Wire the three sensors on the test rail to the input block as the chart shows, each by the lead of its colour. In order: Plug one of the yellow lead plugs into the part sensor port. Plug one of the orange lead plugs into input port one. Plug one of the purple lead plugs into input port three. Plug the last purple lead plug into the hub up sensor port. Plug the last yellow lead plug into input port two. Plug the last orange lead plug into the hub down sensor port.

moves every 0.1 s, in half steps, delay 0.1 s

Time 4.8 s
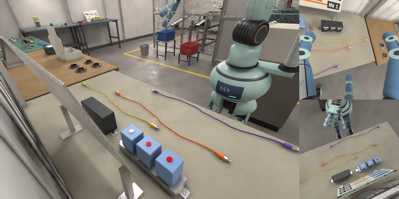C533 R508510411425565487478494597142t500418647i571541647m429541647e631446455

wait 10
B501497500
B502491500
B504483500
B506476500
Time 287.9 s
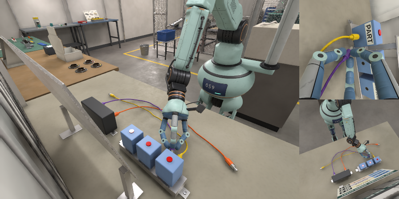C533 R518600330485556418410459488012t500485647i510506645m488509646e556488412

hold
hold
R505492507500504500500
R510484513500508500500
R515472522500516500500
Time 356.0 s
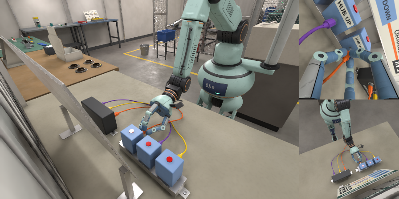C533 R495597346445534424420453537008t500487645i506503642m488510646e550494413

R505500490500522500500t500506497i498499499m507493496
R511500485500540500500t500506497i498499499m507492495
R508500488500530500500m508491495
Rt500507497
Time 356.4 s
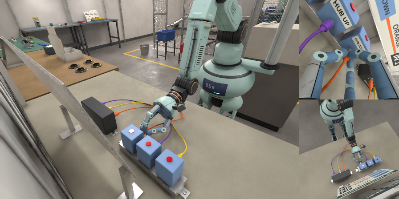C533 R496597345431534436428453552007t500487645i505503642m489510646e557494407

R494500502500492500500m507491496
R493500505501480502500
R495502504500484500500
hold
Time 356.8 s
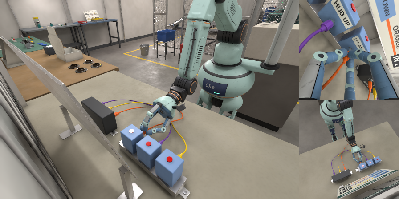C533 R496597345437534430424453546006t500487645i505503642m489510646e554494409

R499500498500498500500
hold
R497500499500498500500
R494500502500488500500m507490495
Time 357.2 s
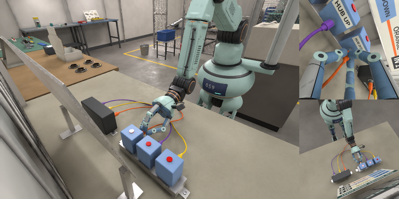C533 R496597345438534429423453544006t500487645i505503642m489510646e554494410

R493500503500480500500
R493500503500484500500
R497502499500496500500
R505502490500520500500
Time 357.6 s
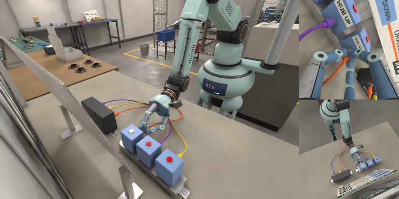C533 R495597346444534424420453538006t500487645i505503642m488510646e551494412

R509500486500540500500
R508500488500532500500
R502502495500512500500
R494500502500492500500
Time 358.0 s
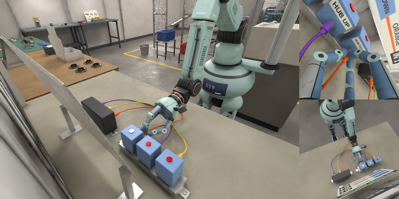C533 R496597344431534436429453552006t500487645i505502642m488510646e557494407

R491500505500480500500
R493500503500484500500m506489495
hold
Ri500501500
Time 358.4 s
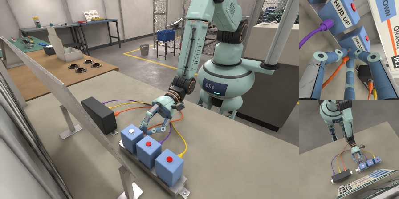C533 R495597345437534430424453545006t500487645i505502642m488509646e554494410

hold
R497500499500498500500
R496500501500488500500i498499499
R493502503500478500500
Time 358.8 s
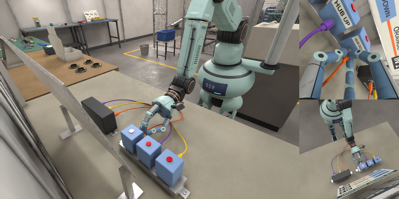C533 R495597345441534427422453541006t500487645i504503642m488509646e553493411

R493502503500484500500
R496500500500498500500
R505500490500522500500
R509500486500540500500
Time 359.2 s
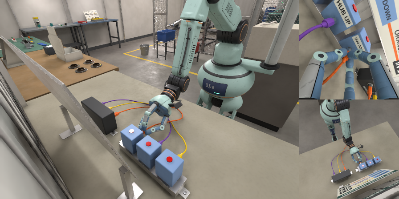C533 R495597345437534430424453546006t500487645i504502641m487509646e553494411

R508502488500530500500t500508496i500499500m507491495
hold
R494500502501492502500
R493500505501480502500
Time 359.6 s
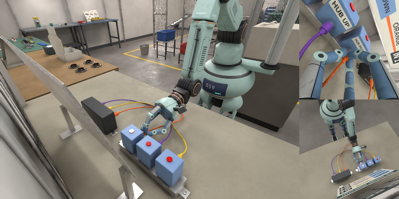C533 R496597345432534435428453550006t500487645i504502642m487509646e556494407

R493500503500484500500
hold
hold
hold
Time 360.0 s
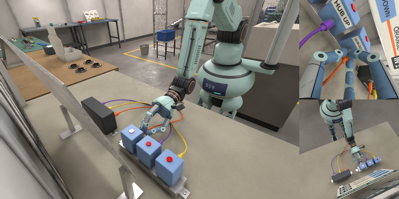C533 R495597345437534430424453545006t500487645i504502642m487509646e554494410

R494502500500488500500
R493502503500478500500
R493500503500484500500
R497500499500496500500i500501500
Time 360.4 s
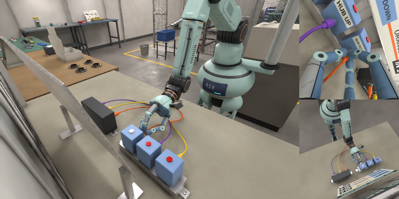C533 R495597346444534424420453537006t500487645i504502642m487509646e551494412

R503500490500520500500
R508500486500540500500
R508500488500532500500i499499499
R502502495
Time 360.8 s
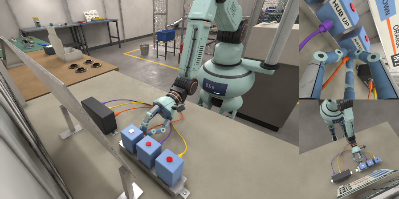C533 R496597344431534436428453551006t500487645i504503642m487509646e557494407

R494502502500492500500
R493500505500480500500
R495500504500484500500
hold
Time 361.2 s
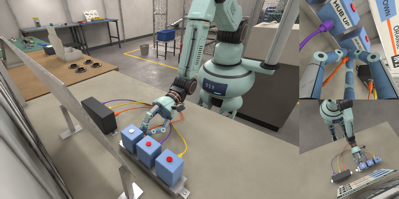C533 R495597345437534430424453545006t500487645i504502641m487509646e554494409

Rt500507497i501501501m507493497
Rt500505498i503502502m505494498
Rt500504498i502501501m504495498
Rt500501499i500500499m501498499
R499502498t500499500m499500500
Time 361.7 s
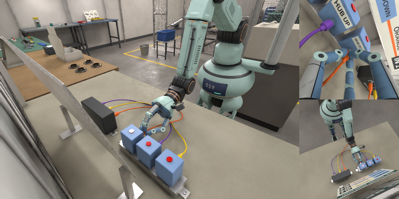C533 R495597345437534430424453545008t500486645i505503642m486510647e554494410

R498504501500502500500t500497500i501501500m498501500
R498508501i502501500
R499512503500504500500
R497512503500504500500
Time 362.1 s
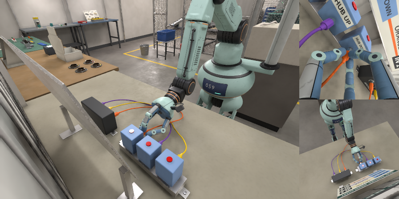C533 R495599345436534431425453547013t500483646i508504642m485510647e554495409

R499506503
hold
Rt500501499m500500499
Rt500498501i507505505m504496500
Rm503497500
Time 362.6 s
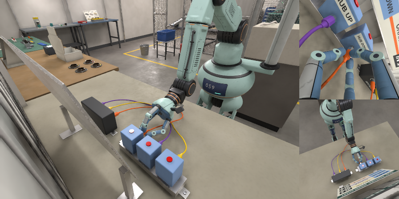C533 R495600345436534432425453547014t500483645i509504642m485510646e553495408

hold
Ri503502501m504497500
R500500500
Rm504497500
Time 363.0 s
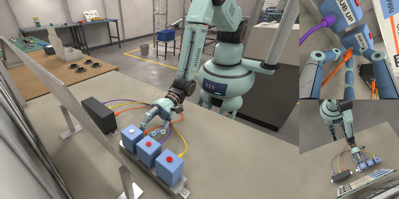C533 R495600346435534432425453547017t500481647i516509647m489506647e553496408

Rt500505498i494497497m505497497
Rt500512495i485491492m514492491
Rt500514494i483490491m516491489
Rt500514493i485491491m515490489
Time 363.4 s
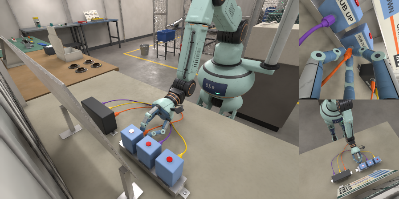C533 R495600345435534432425453547010t500484646i512507645m493505645e553496408

Rt500516491i482489488m518488486
Rt500519489i479487485m520486483
Rm520486484
R500502500t500522487i474485480m524483479
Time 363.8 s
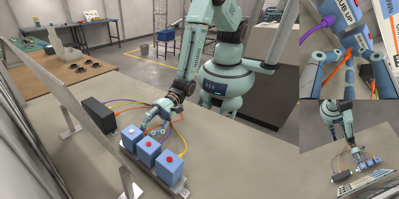C533 R494600345435534432425453547009t500485645i512507645m493505645e553496408

R496504501499494503500t500524485i471483477m526482476
R494504500497486503500t500525484i470482475m527481474
R490504497496488501500
R489504494m527481475
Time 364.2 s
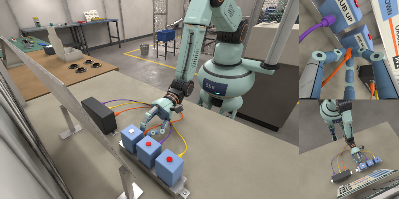C533 R494600346439531427423453543008t500485645i512507644m494505644e551497410

R489502487
R485502484
R485502484
R485502482i470483475m526481476
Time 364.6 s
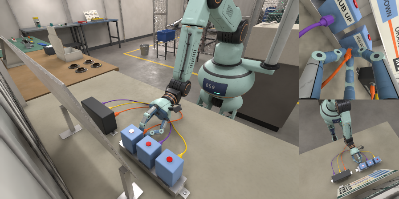C533 R493600344440531426423453543008t500485645i511507644m494505644e550498410

Rt500525484m528482473
hold
R493502492
R497502499
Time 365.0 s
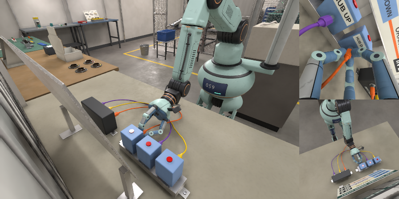C533 R493600344440531426423453543008t500485645i511507644m494505644e550498410

R500504500
R503504501
hold
R503502501502500499500
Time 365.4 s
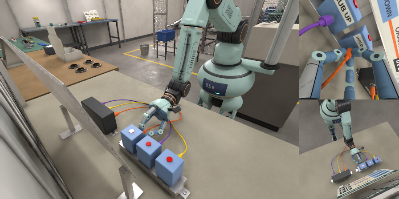C533 R493600344439531427423452543008t500485645i512507645m495506644e550498410

hold
hold
R500500500500500500500
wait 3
Rt500516492i480488487m518488486
Rt500503499i496498498m503498498
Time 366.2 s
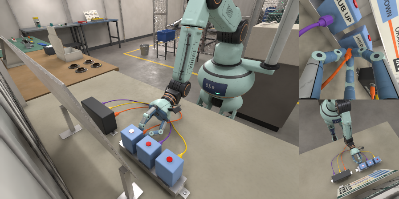C533 R493600344439530427423452543008t500485645i512507645m494506644e550498410

Rt500498500i501501500m499501500
Rt500497500i503501500m498501500
hold
hold
R503498501502500499500t500497500i504502500m492504500
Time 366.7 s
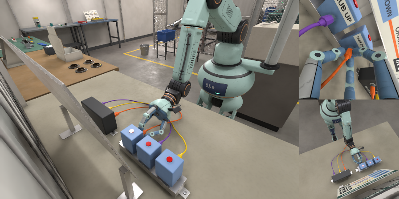C533 R493600345439531427423453543015t500482645i514508645m492507645e550498410

R507494506505500496500i505503501m490504501
R511488513508500493500t500497501m490503502
R519476523512500491500t500498501m494502502
R527460530515500488500t500489501i510505501m489506501
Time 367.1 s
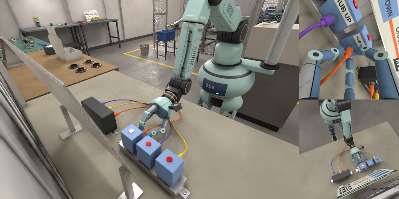C533 R495598347441536428422453541026t500478646i519511646m483511646e553491412

R536446538516500487500t500484501i514508501m485508501
R543438544516500487500
R546430547515500488500t500493500
R548428548515500488500
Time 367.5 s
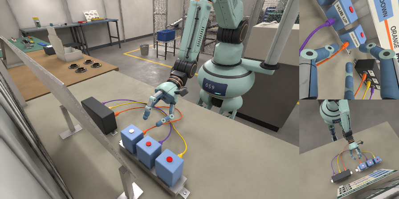C533 R503586355444549433418456536056t500463647i531518647m469518647e564473423

R548428548513500489500
R548430546513500489500
R541438540511500489500
R535446534509500490500
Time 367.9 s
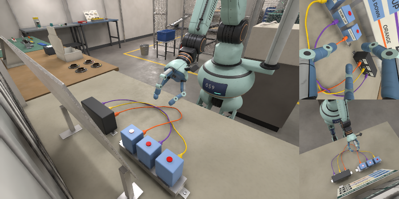C533 R514570367449560438414460532060t500462647i533519647m467519647e579457437

R523464526508500493500
R512478515
R506490504
R502498499502500499500
